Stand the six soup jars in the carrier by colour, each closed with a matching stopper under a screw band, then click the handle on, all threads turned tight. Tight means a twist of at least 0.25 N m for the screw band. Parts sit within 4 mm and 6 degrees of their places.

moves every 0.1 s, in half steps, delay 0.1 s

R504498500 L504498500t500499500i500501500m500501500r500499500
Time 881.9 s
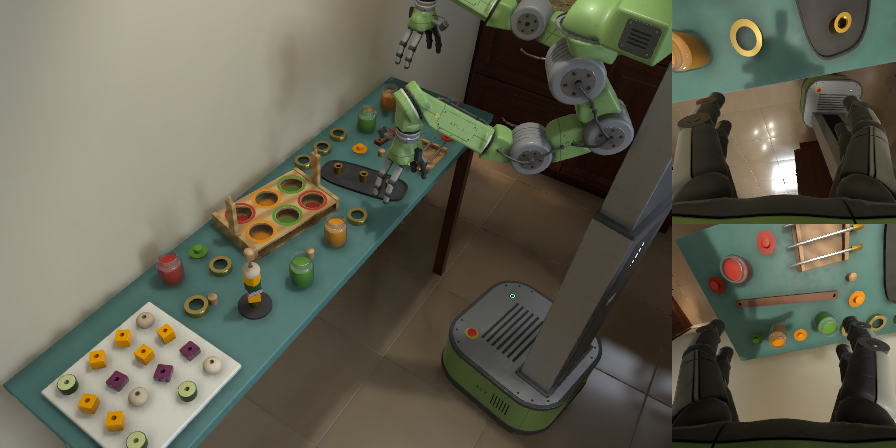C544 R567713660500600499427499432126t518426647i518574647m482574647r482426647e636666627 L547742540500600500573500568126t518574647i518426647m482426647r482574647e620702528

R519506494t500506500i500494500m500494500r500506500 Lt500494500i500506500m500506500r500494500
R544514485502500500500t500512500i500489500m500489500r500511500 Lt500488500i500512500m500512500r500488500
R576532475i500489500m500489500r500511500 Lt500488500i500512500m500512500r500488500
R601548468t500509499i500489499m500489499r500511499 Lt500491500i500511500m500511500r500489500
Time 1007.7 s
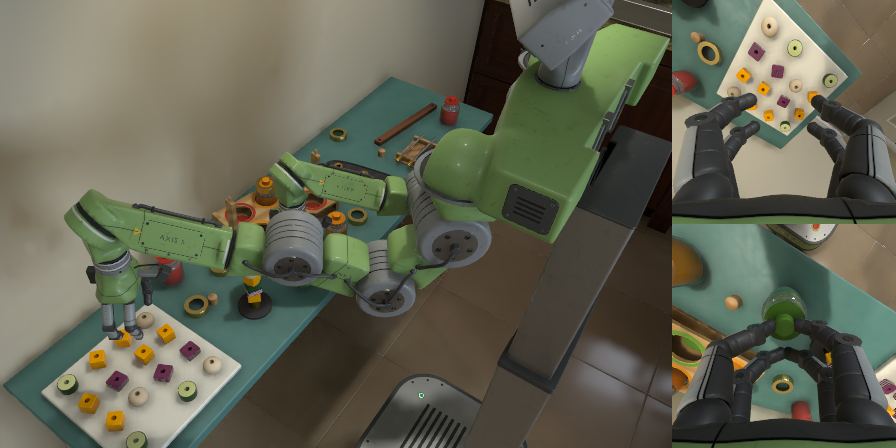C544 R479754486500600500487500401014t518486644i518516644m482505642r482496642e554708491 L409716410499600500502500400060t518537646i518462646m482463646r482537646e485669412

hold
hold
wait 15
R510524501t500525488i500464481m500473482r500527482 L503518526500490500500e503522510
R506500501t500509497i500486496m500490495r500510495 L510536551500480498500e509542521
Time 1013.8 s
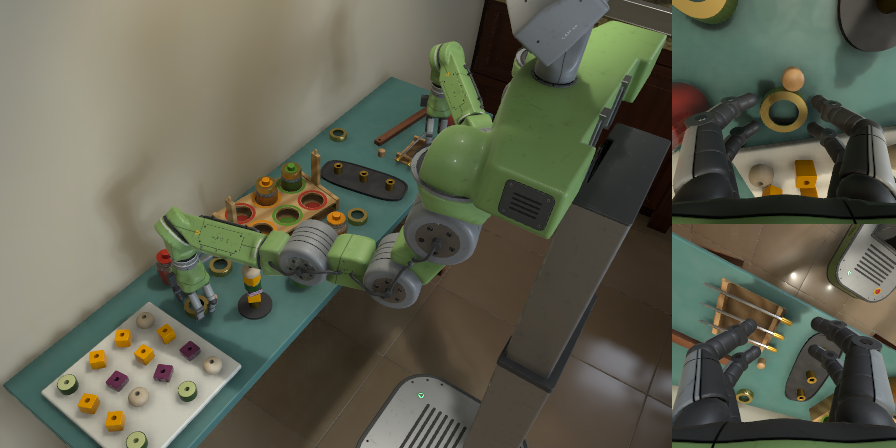C544 R576745596500600499487499401060t518462647i518538647m482538647r482462646e595699524 L421774462500600500568500426060t518537646i518462646m482462646r482537646e492696434

hold
L502502498
hold
hold
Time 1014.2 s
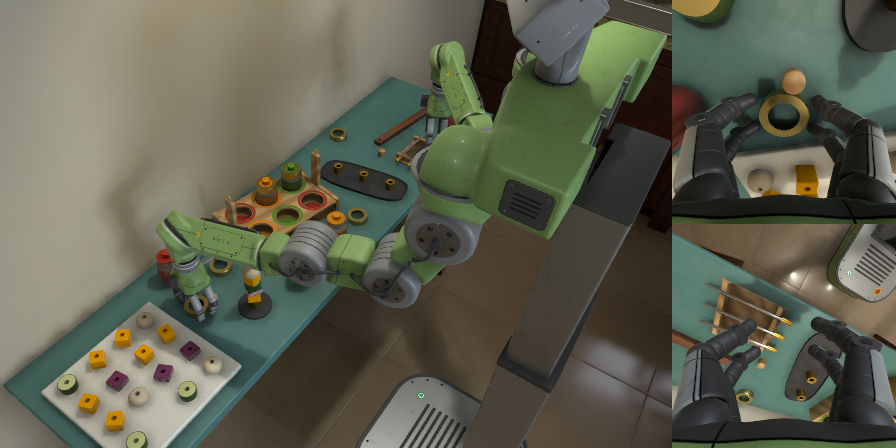C544 R576744596500600499487499401060t518462647i518538647m482538647r482462646e595699524 L421775462500600500568500426060t518537646i518462646m482462646r482537646e491697434

Lt500498500i500503500m500502500r500497500
Lt500492500i500508500m500508500r500492500
Lt500488500i500512500m500512500r500488500
L502498500t500489500i500512500m500512500r500489500
Lt500493499i500512498m500511498r500488498
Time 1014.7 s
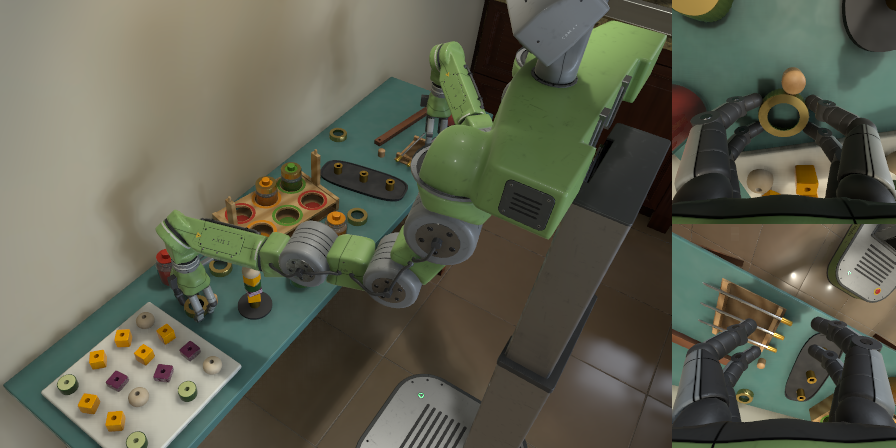C544 R576744596500600499487499401060t518462647i518538647m482538647r482462646e595699524 L421775462500600500568500426045t518530647i518469647m482469646r482530647e492697434

Lt500480493i500530489m500529489r500471489
Lt500468485i500546477m500545477r500455477
Lt500465484i500548474m500547475r500453474
Lt500466484r500455475
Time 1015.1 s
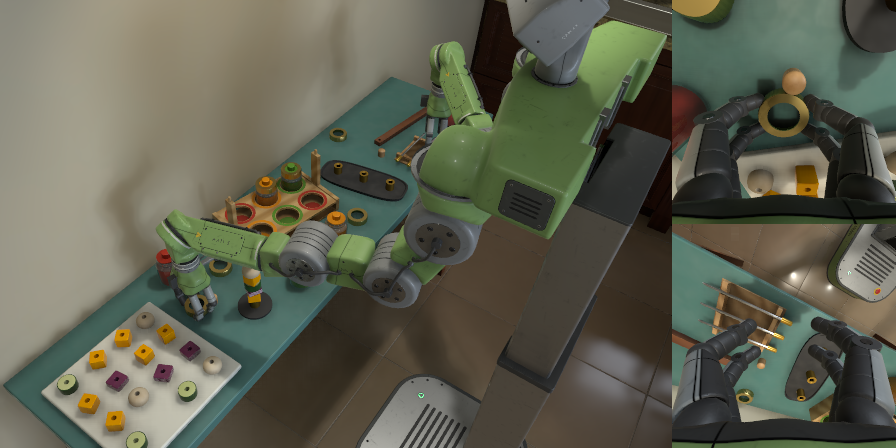C544 R576745596500600499487499401060t518462647i518538647m482538647r482462646e595699524 L421775462500600500568500426041t519528646i518471646m482472645r482527646e492697434

Lt499467485r500456477
L502498498
Lm500545477
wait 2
L502492498
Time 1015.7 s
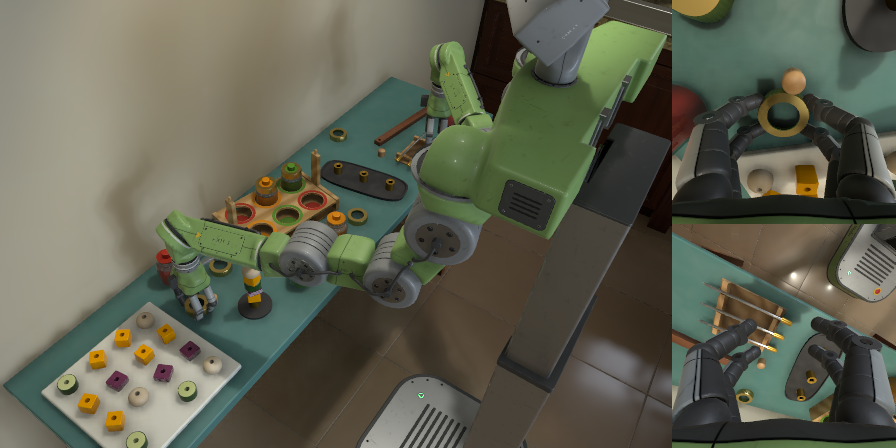C544 R576745596500600499487499401060t518462647i518538647m482538647r482462646e595699524 L421775462500600500568500426041t519528646i518470646m482472645r482526645e492697434

L502468498
L502436502500498500500
L510390513500492500500e508476503
L521360526502480500500t499472486r500456476
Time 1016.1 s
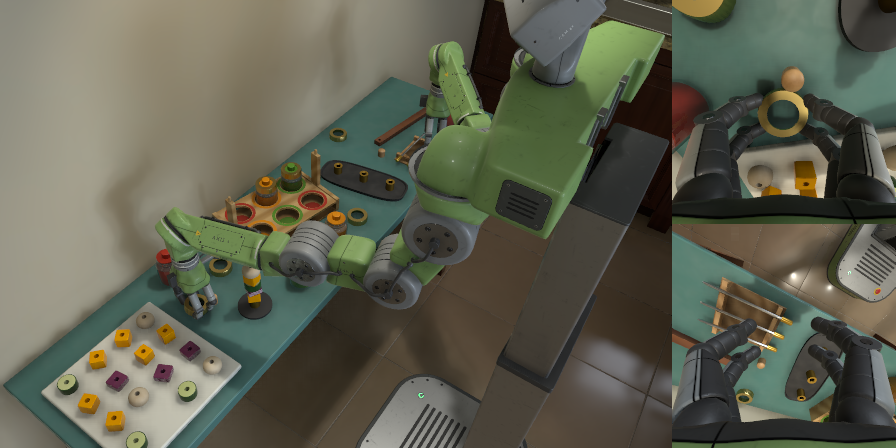C544 R575745596500600499487499401060t518462647i518538647m482538647r482462646e595699524 L421772462500600499568500427037t519524645i518471647m482474645r482526646e493696434

L541376543500462498500t499473487i500543477m500542478r500457477
L552392562500444498500t499474488i500541478m500540479r500458478e519456528
L568414577500426498500i500541479m500539480r500459479
Re498502502 L584432579500412498500t499491497i500534483m500529486r500457480e542472527
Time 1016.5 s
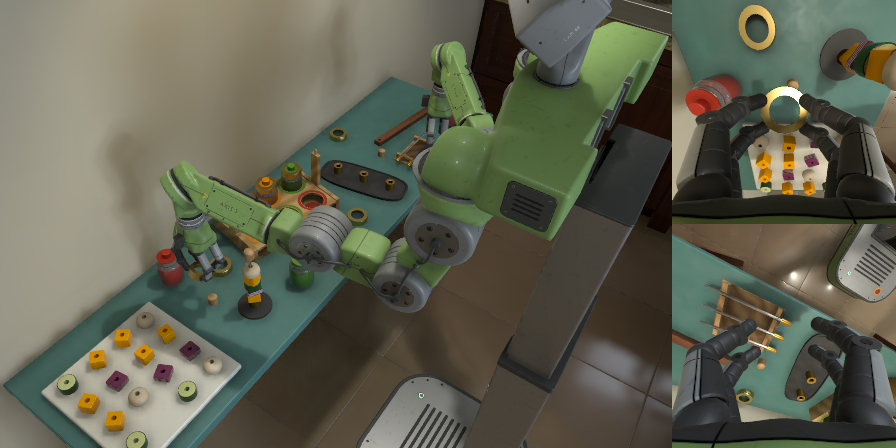C544 R577744596500600499487499401060t518462647i518538647m482538647r482462646e595699524 L428746471499600500584501445018t519511640i518478645m482481644r482530647e497688437

L603450572500400498500t500521511i500482508m500477512r500515507
L597466553500412498500t500518509i500482508r500516507e552496512
L559484523502452498500t500517507i500482507m500479509e525506505
Lt500506502e502506504
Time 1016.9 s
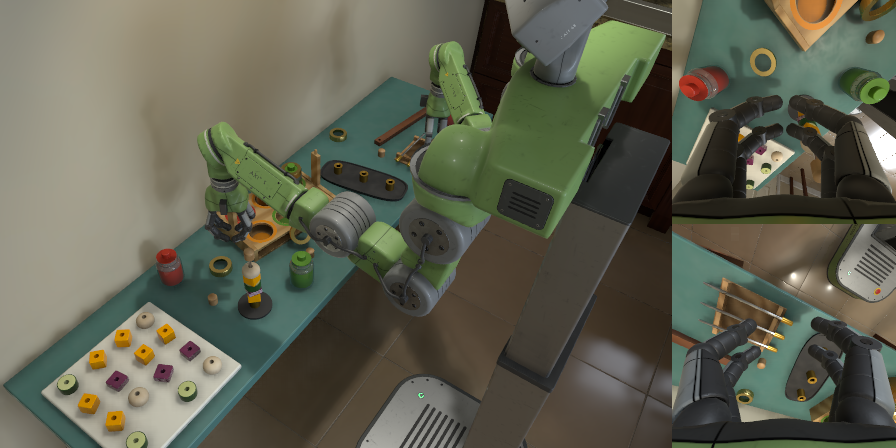C544 R576745596500600499487499401060t518462647i518538647m482538647r482462646e595700524 L445735486499600500600501505017t518518645i518485644m482486644r482515644e508684440

hold
L498504496500498498500
hold
hold
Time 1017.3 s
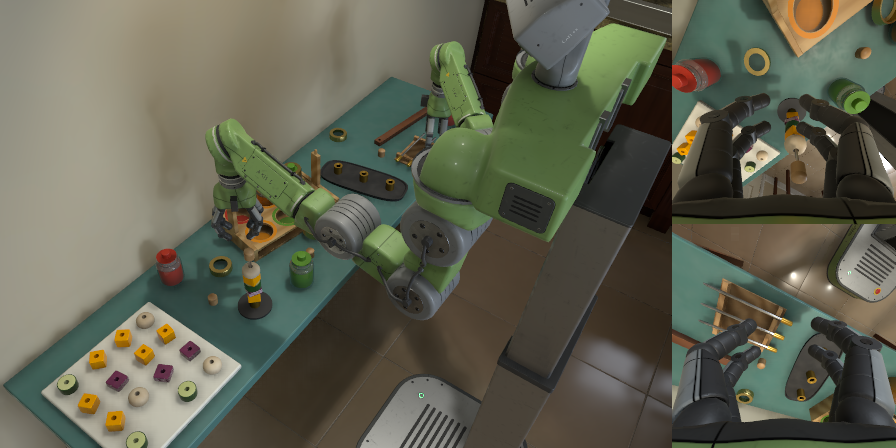C544 R576745596500600499487499401060t518462647i518538647m482538647r482462646e595700524 L447735486499600500599501512032t518524647i518477646m482476646r482524646e509685440

hold
hold
hold
hold
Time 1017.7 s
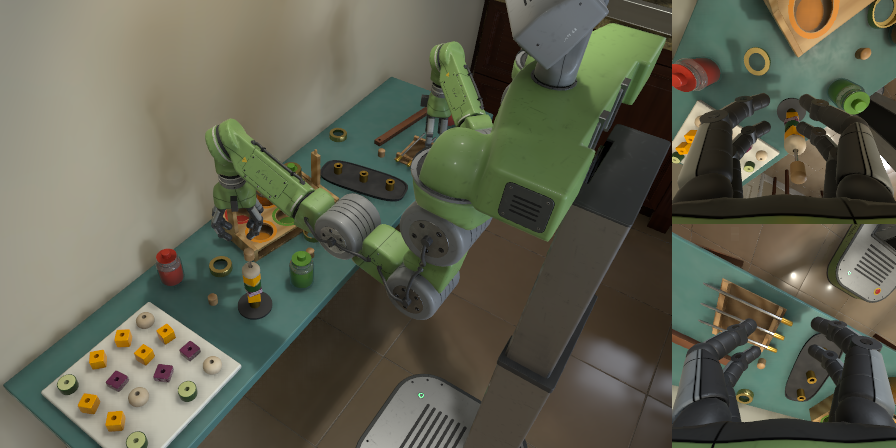C544 R576745596500600499487499401060t518462647i518538647m482538647r482462646e595700524 L448734486499600500599501512032t518524647i518476646m482476646r482524646e509684440

B500498500
B500489500
B500476500
B500464500
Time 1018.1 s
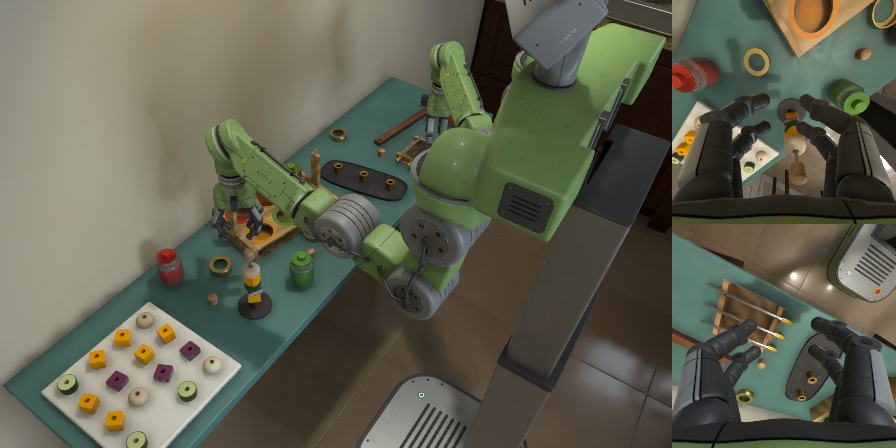C544 R576744597500600500487500401060t518462647i518538647m482538647r482462646e595700525 L448735487500600500599500512032t518524647i518476646m482476646r482524646e509684442

B499460500
B499466500
B500480500
hold
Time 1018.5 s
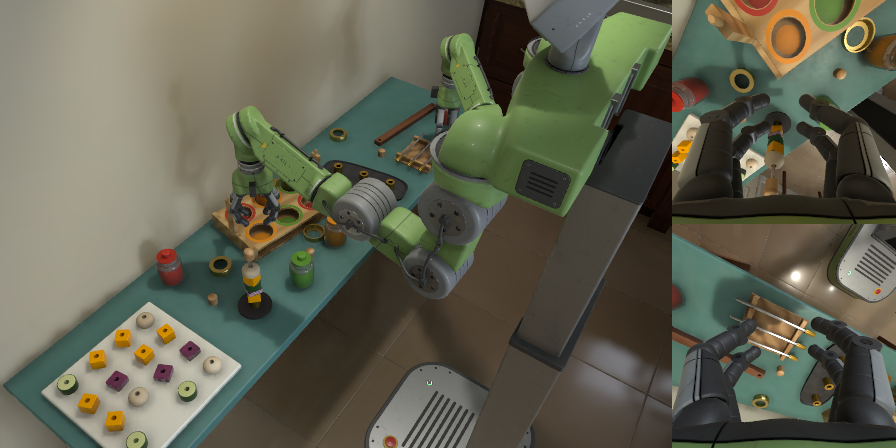C544 R586745610500600499487499401060t518462647i518538647m482538647r482462646e604700537 L458734500499600499599501512032t518524647i518476646m482476646r482524646e518684453

hold
hold
hold
hold
